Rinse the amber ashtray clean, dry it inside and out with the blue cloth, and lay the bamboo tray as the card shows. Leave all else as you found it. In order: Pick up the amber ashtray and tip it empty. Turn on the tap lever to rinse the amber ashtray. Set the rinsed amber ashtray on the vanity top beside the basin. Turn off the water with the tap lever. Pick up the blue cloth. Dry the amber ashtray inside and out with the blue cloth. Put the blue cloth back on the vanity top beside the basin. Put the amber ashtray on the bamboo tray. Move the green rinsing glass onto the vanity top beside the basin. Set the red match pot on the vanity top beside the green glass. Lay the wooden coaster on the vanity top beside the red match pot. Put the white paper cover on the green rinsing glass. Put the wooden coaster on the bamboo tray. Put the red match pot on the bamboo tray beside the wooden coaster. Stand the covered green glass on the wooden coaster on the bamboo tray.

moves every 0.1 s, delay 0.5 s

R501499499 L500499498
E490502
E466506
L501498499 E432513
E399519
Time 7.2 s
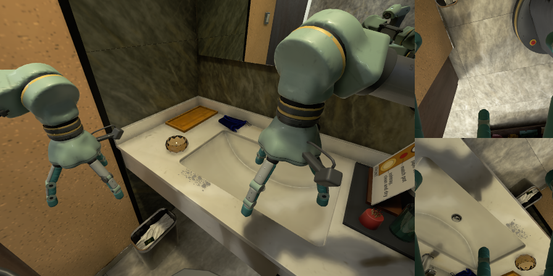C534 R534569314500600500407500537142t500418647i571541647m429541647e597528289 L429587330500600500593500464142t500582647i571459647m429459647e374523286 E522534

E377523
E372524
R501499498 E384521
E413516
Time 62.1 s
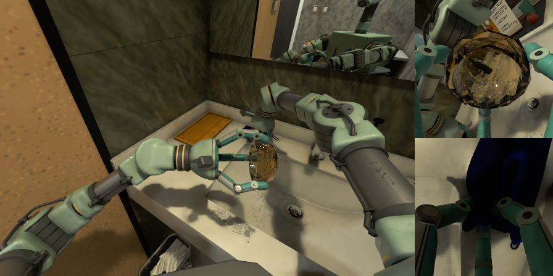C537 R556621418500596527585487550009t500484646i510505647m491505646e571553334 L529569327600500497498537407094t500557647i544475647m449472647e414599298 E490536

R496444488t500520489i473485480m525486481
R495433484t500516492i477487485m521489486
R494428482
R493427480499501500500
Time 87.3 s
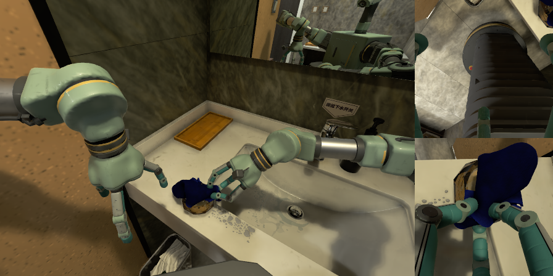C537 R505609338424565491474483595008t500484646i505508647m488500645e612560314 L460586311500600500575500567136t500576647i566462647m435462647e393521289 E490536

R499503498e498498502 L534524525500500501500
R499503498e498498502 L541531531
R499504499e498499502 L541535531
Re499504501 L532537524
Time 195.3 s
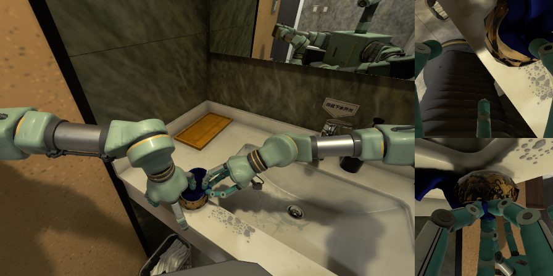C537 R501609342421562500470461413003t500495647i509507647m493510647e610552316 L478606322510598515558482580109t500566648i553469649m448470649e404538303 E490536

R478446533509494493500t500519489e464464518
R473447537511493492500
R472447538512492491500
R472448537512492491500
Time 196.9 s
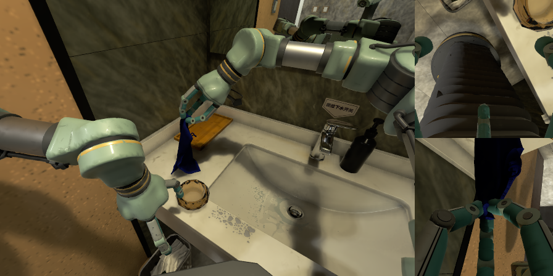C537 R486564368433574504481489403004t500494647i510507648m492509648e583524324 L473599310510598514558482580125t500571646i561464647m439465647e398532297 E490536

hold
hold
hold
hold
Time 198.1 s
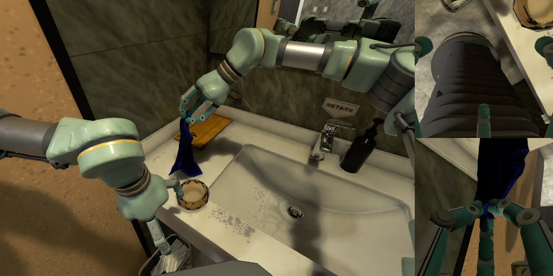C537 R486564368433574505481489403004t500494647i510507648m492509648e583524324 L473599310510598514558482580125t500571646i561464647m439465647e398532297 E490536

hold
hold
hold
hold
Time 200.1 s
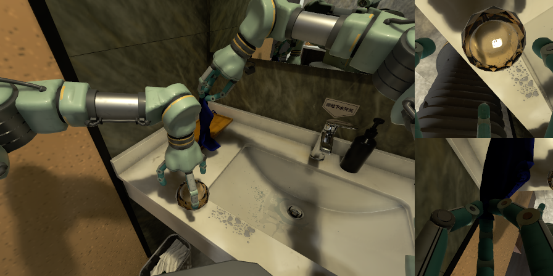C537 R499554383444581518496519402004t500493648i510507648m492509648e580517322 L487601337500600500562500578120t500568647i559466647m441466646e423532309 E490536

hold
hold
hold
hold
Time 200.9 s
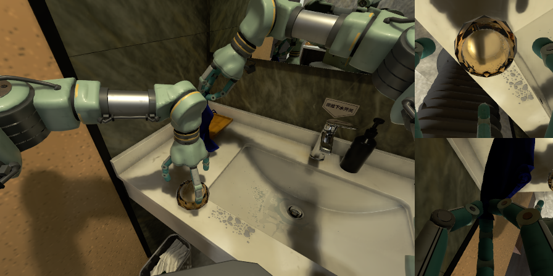C537 R499553383444581518496520402004t500493648i510507648m492509648e580517322 L488601339500600499562500578120t500568647i559466647m441466646e425532309 E490536

hold
hold
hold
hold
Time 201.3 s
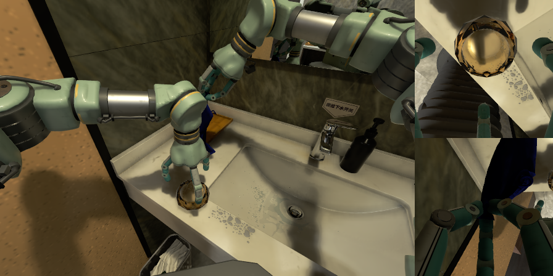C537 R499553383444581518496520402004t500493648i510507648m492509648e580517322 L488601339500600499562500578120t500568647i559466647m441466646e425532309 E490536

hold
hold
hold
hold
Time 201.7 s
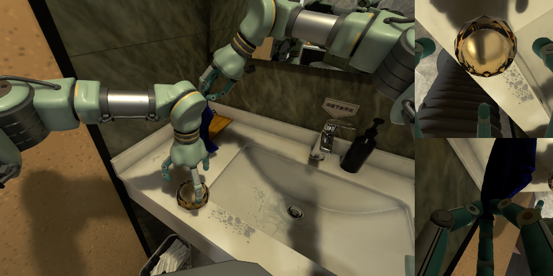C537 R499553383444581518496520402004t500493648i510507648m492509648e580517322 L488601339500600499562500578120t500568647i559466647m441466646e425532309 E490536

hold
hold
hold
hold
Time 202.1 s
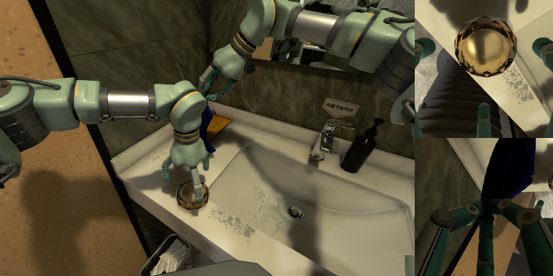C537 R499553383444581518496520402004t500493648i510507648m492509648e580517322 L488601339500600499562500578120t500568647i559466647m441466646e425532309 E490536

hold
hold
hold
hold
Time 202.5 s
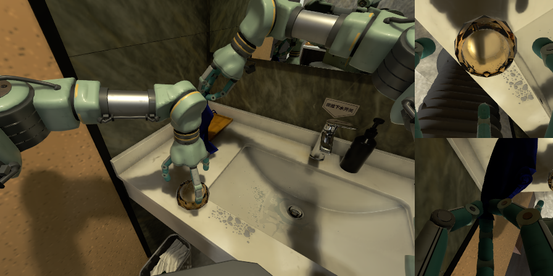C537 R499553383444581518496520402004t500493648i510507648m492509648e580517322 L488601339500600499562500578120t500568647i559466647m441466646e425532309 E490536

hold
hold
hold
hold
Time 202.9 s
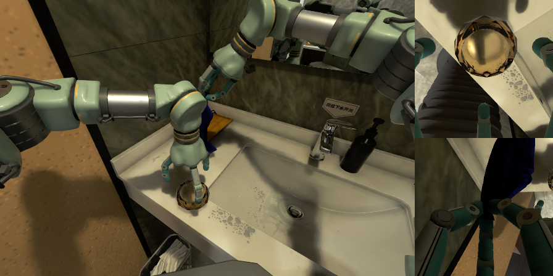C537 R499553383444581518496520402004t500493648i510507648m492509648e580517322 L488601339500600499562500578120t500568647i559466647m441466646e425532309 E490536

hold
hold
hold
hold
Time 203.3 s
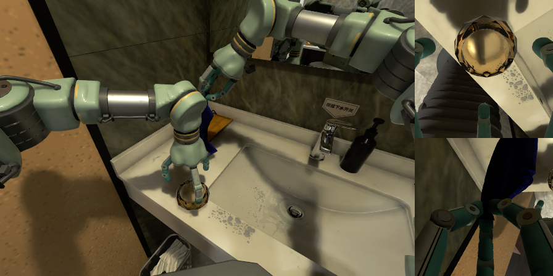C537 R499553383444581518496520402004t500493648i510507648m492509648e580517322 L488601339500600499562500578120t500568647i559466647m441466646e425532309 E490536

hold
hold
hold
hold
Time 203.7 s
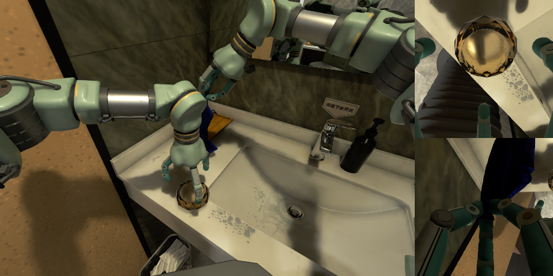C537 R499553383444581518496520402004t500493648i510507648m492509648e580517322 L488601339500600499562500578120t500568647i559466647m441466646e425532309 E490536

hold
hold
hold
hold
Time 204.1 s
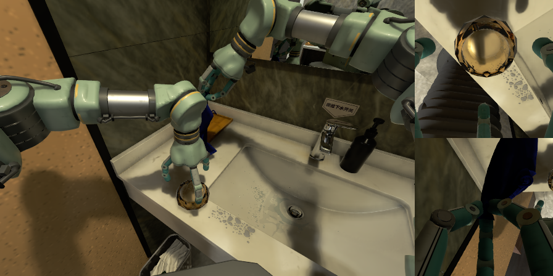C537 R499553383444581518496520402004t500493648i510507648m492509648e580517322 L488601339500600499562500578120t500568647i559466647m441466646e425532309 E490536

hold
hold
hold
hold
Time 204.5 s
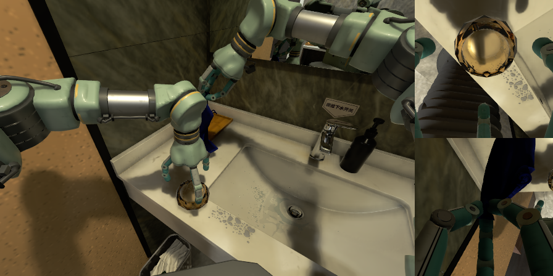C537 R499553383444581518496520402004t500493648i510507648m492509648e580517322 L488601339500600499562500578120t500568647i559466647m441466646e425532309 E490536

hold
hold
hold
hold
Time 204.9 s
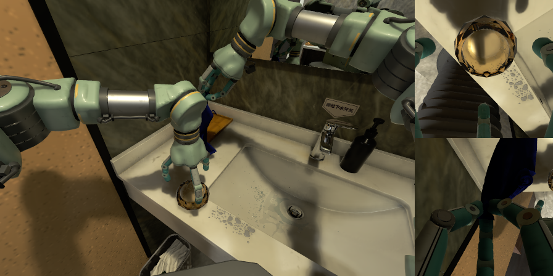C537 R499553383444581518496520402004t500493648i510507648m492509648e580517322 L488601339500600499562500578120t500568647i559466647m441466646e425532309 E490536

hold
hold
hold
hold
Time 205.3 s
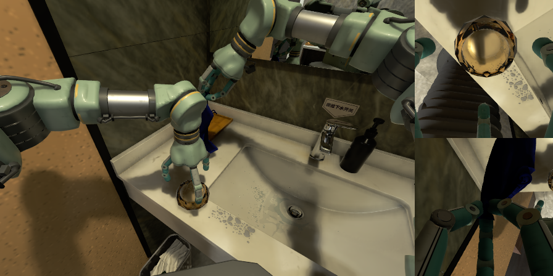C537 R499553383444581518496520402004t500493648i510507648m492509648e580517322 L488601339500600499562500578120t500568647i559466647m441466646e425532309 E490536

hold
hold
hold
hold
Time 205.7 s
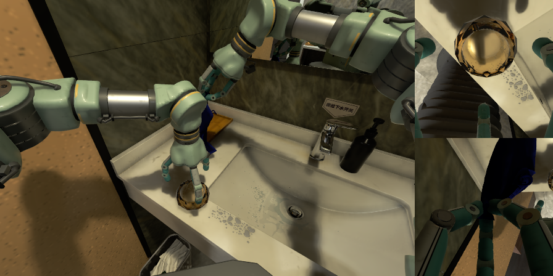C537 R499553383444581518496520402004t500493648i510507648m492509648e580517322 L488601339500600499562500578120t500568647i559466647m441466646e425532309 E490536

hold
hold
hold
hold
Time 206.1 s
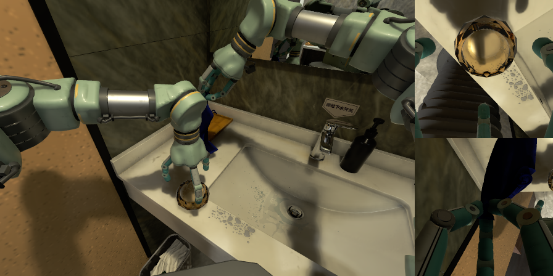C537 R499553383444581518496520402004t500493648i510507648m492509648e580517322 L488601339500600499562500578120t500568647i559466647m441466646e425532309 E490536

hold
hold
hold
hold
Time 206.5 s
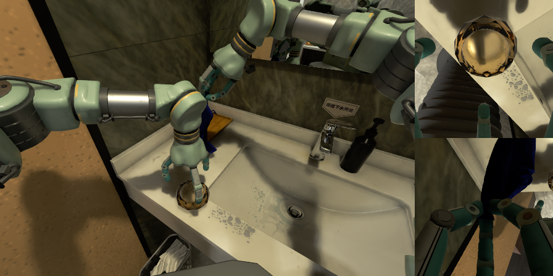C537 R499553383444581518496520402004t500493648i510507648m492509648e580517322 L488601339500600499562500578120t500568647i559466647m441466646e425532309 E490536

hold
hold
hold
hold
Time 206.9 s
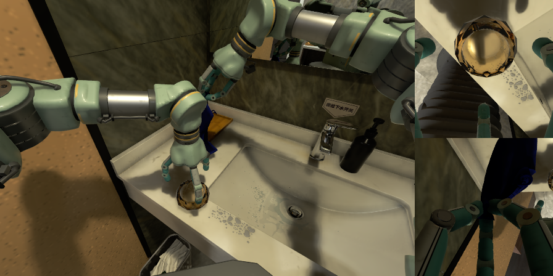C537 R499553383444581518496520402004t500493648i510507648m492509648e580517322 L488601339500600499562500578120t500568647i559466647m441466646e425532309 E490536

hold
hold
hold
hold
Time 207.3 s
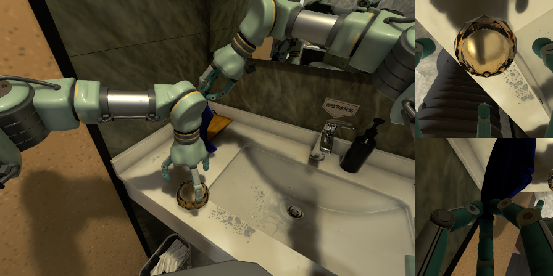C537 R499553383444581518496520402004t500493648i510507648m492509648e580517322 L488601339500600499562500578120t500568647i559466647m441466646e425532309 E490536

hold
hold
hold
hold
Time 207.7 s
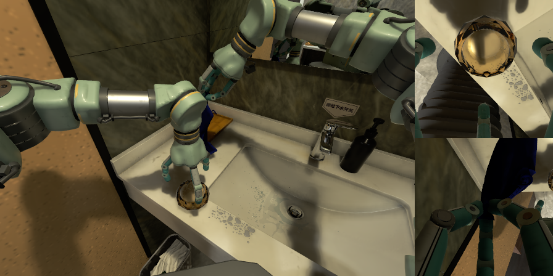C537 R499553383444581518496520402004t500493648i510507648m492509648e580517322 L488601339500600499562500578120t500568647i559466647m441466646e425532309 E490536

hold
hold
hold
hold
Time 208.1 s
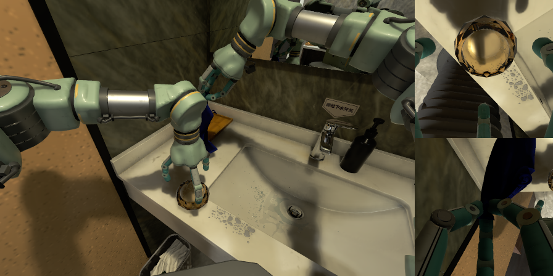C537 R499553383444581518496520402004t500493648i510507648m492509648e580517322 L488601339500600499562500578120t500568647i559466647m441466646e425532309 E490536

hold
hold
hold
R505498501502499498500t500519490i478486485m519485486 L500503500t500503500i503498500m497498500
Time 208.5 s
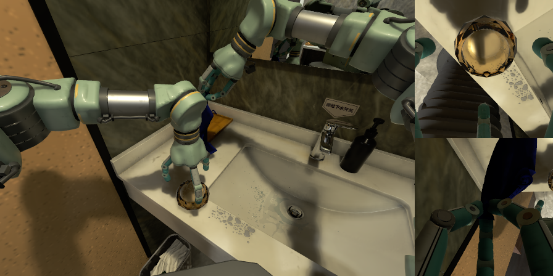C537 R499553383444581518496520402004t500493648i510507648m492509648e580517322 L488601339500600499562500578120t500568647i559466647m441466646e425532309 E490536

R512498505505497496500t500517491i480487487m517486488 L500509501t500504500i504498500m496498500
R524496512509495492500t500516492i482488488m515487489 L500517502m497498500
R533496517512492489500t500515492i483488489m514488490 L500523502501500500500
R540495521514491487500t500514493i484489490 L500525502
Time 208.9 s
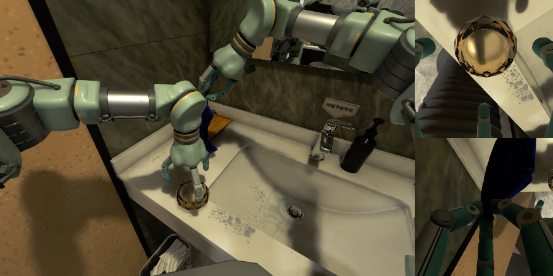C537 R499553383444581518496520402004t500493648i510507648m492509648e580517322 L488601339500600499562500578120t500568647i559466647m441466646e425532309 E490536

R544495523515490486500m513489491 L499525500
R545495523516490485500t500513493 L499522500
R545495523516490485500i485489490 L499520498
R545496523516490485500i485489491m512489492 L500516499
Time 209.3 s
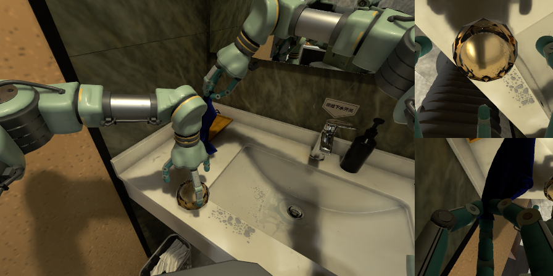C537 R505553387449583522503527404005t500493648i510508648m491509648e581516321 L488606340500600500562500578128t500572647i562464647m438464647e426535310 E490536

R545497523515489484500 L499512498t500495500i496502500m504502500
R546499523515489484500m512490492 L499506499t500487500i490506500m510506500
R545501522514489483500i486489491 Li490506500m510506500
R544503522513489483500t500513493 L499500499i490506500m510506500
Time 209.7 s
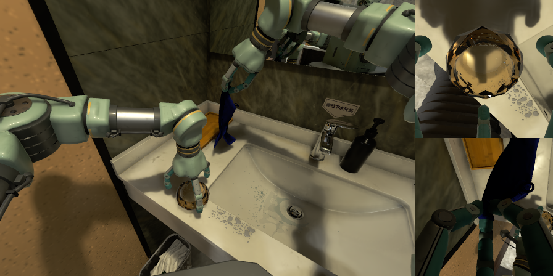C537 R520552395459586532519542411005t500493648i510508648m491508648e584515319 L488614341500600500562500578128t500572647i562464647m438464647e426540311 E490536

R544505521512489482500 Lt500496500i490506500m510506500
R544506521511490481500 Lt500497500i490506500m500500501
R544508521511490481500 Lt500495500i490506500m499499500
R543508520511490481500 Lt500493500i500499500
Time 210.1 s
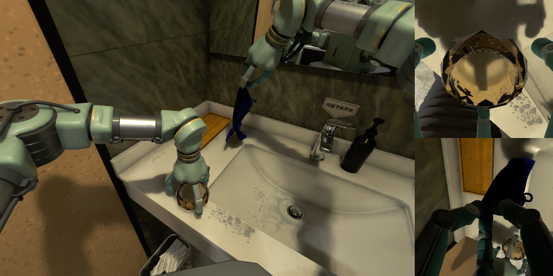C537 R535552404469586542537551422005t500493648i509508649m491508648e587515318 L488617341500600500562500578109t500562647i554469647m446469647e426543312 E490536

R541508519511490482500 Lt500501500i497502500m505503500
R534506515509491485500 Lt500493500i488508499m516510500
R525504510506494489500 Lt500486499i477515496m526515498
R513501505504496493500 Lt500482499i474515495m527516497
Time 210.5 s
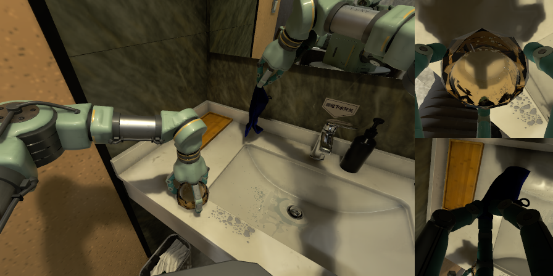C537 R550554412481585550556551435005t500493648i509509649m490508648e589517318 L488617341500600500562500578098t500557647i547473647m448470647e426543312 E490536

R506500502
Lm525514497
hold
Li475513495
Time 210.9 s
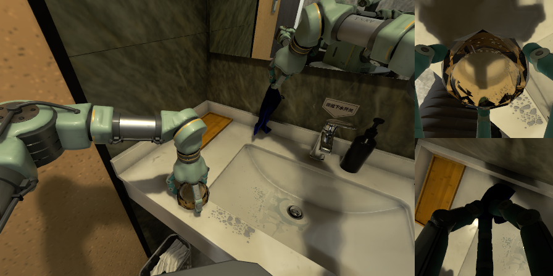C537 R562557418490581557571546446005t500493648i509509648m490508648e591519318 L488617341500600500562500578095t500556647i546475647m450471647e425543312 E490536

hold
R499498498
hold
hold
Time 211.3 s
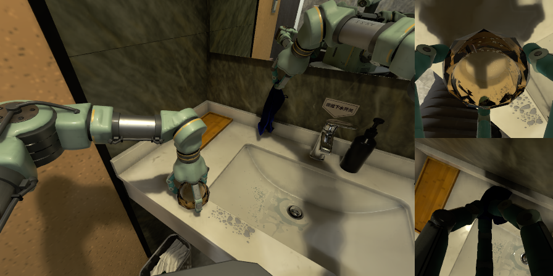C537 R564557419492581558573545448005t500493648i509509648m490508647e592520318 L488617341500600500562500578094t500556647i545475647m450472647e426543312 E490536

hold
hold
hold
hold
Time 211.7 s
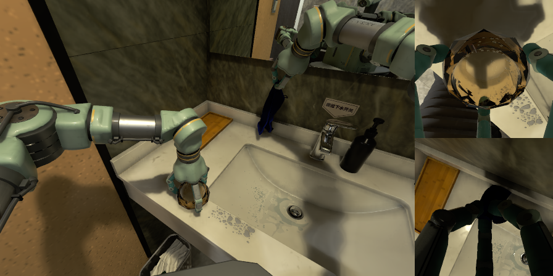C537 R564557419492581558573545448005t500493648i509509648m490508647e592520318 L488617341500600500562500578094t500556647i545475647m450471647e425543312 E490536

Lm525515497
hold
hold
hold
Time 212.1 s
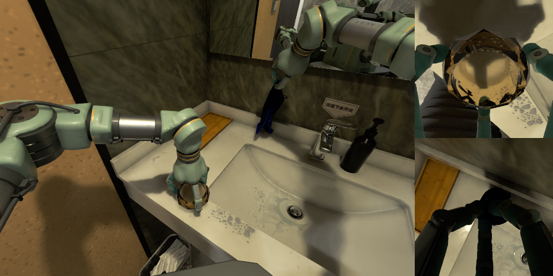C537 R564557419492581558573545448005t500493648i509509648m490508647e592519318 L488617341500600500562500578094t500556647i545475647m450471647e425543312 E490536

hold
hold
hold
hold
